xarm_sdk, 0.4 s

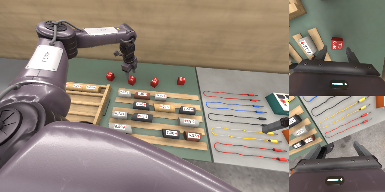R 408 -369 257, 0 0 -100, -1 -100 0, 110. L 570 351 84, 0 0 -100, 100 -6 0, 63. Base. Head 26 57. Camera 119 30 654, 49 24 -84, 43 -90 0
right.set_servo_cartesian([408.4, -369.1, 256.7, -180.0, 0.0, -0.4])
right.set_gripper_position(850)
left.set_servo_cartesian([569.9, 350.8, 84.4, -179.9, -0.1, 86.3])
left.set_gripper_position(486)
base.move(0.0, 0.0, 0.0)
head.move(25.8, 56.9)

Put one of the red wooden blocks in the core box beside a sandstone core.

right.set_servo_cartesian([408.4, -369.0, 256.7, -180.0, 0.0, -0.4])
left.set_servo_cartesian([569.8, 351.4, 43.5, -179.9, -0.1, 86.2])
base.move(0.0, -0.1, 0.0)
